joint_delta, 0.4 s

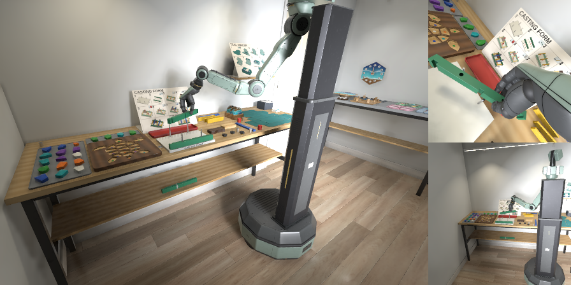R joints -63 26 86 -14 -87 35, 389 552 150, -17 -2 -99, 88 45 -16, 16, tips 20 37 148, 30 73 150, 8 73 150, -13 51 68. Torso joints 789. Base. Camera -779 1112 488, 77 -50 -39, -54 -84 1

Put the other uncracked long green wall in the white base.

R454532442417473697485t502528489i498484495m499484493r500500500 B500500500
